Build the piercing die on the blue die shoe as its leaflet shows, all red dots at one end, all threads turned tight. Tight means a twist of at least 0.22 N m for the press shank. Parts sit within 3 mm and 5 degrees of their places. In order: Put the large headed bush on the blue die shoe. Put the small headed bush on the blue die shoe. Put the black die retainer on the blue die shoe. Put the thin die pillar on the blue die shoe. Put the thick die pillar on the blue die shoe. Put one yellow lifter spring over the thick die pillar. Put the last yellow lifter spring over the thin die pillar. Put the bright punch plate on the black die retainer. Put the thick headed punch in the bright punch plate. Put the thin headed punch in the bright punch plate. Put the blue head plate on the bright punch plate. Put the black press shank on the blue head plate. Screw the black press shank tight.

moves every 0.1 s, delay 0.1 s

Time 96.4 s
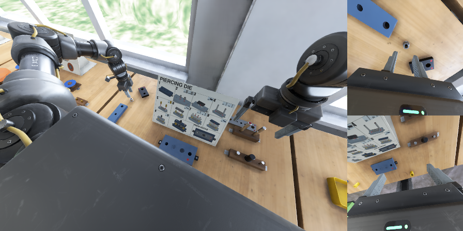C559 R563581290500600500588500453110e618499263 L423654385500600499511500599040e392552345

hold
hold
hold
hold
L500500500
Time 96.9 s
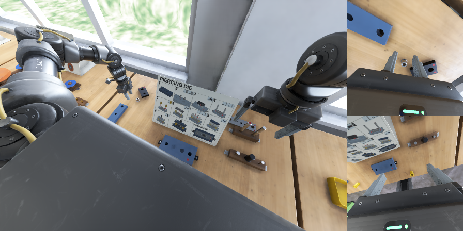C559 R563581290500600500588500453110e618499263 L422657386500600500514500599040e392553345

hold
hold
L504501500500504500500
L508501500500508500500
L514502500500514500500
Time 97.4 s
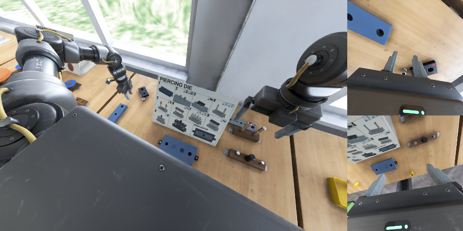C559 R563581290500600500588500453110e618499263 L422658386500600500517500599040e393553346

L518502500500517500500
L520503500500520500500
L520503500500520500500
L520503500500520500500
L520503500500520500500
